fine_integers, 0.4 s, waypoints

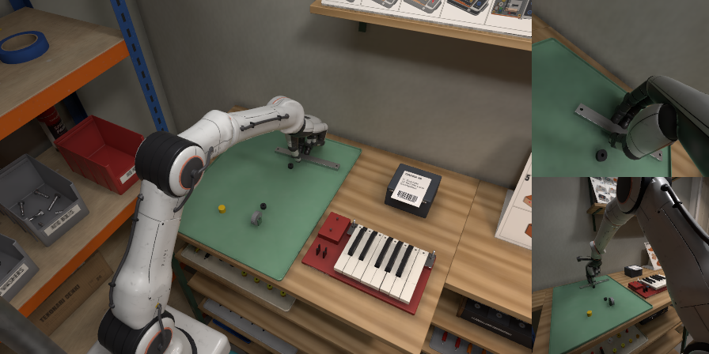R 786 -24 905, -1 1 -100, 100 -3 -1, 16, tips 22 49 176, 34 86 178, 9 87 177, -14 60 80, -31 59 72. Base. Camera -86 -450 1801, 58 38 -71, 47 -88 -9
78589,-2445,90549,-22408,-21853,6,1627,2166,4861,17611,3351,8571,17757,892,8665,17737,-1444,6040,8005,-3104,5919,7232,0,0,0

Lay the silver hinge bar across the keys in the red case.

78048,-3220,95479,-22409,-21858,5,158,2358,6976,16860,3139,7541,17348,778,7550,17248,-1435,6190,7925,-3046,5913,7218,-10,-10,-1
